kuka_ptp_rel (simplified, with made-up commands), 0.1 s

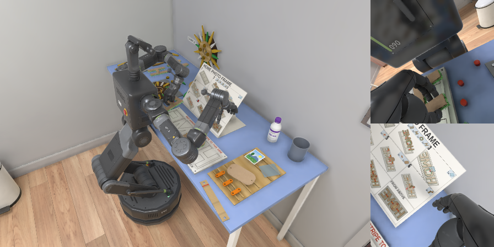R joints 107 96 -75 120 100 -79 6, 353 -400 207, 0 0 -100, 94 34 -1, 96, tips 15 -12 123, 21 106 124, 4 106 125, -13 107 122, -28 104 102. L joints 96 23 -89 116 129 -79 -75, 233 13 93, 0 0 -100, 97 26 0, 21, tips 15 -27 124, 24 -64 125, 6 -64 126, -10 -43 56, -22 -42 51. Torso joints 274. Base. Camera -369 -1183 1068, 39 64 -66, 86 -52 0

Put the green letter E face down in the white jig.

R: PTP_REL {A1 0.10, A2 -0.09, A3 0.14, A4 -0.01, A5 0.04, A6 -0.18, A7 0.10}
L: PTP_REL {A1 -0.25, A2 -3.78, A3 -0.14, A4 -1.36, A5 0.04, A6 -0.63, A7 -1.30}
L: GRIP(6.8)
SET_torso({t1 -0.8})
